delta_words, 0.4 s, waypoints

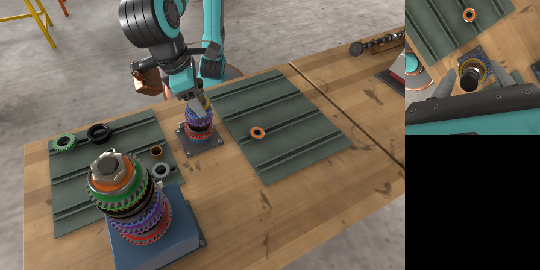R -2 400 389, 38 92 3, 9 0 -100, 71. Camera 559, 1 82 58, 100 -1 0

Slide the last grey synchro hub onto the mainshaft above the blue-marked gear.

R left 28 up 11 near 17 cw 2
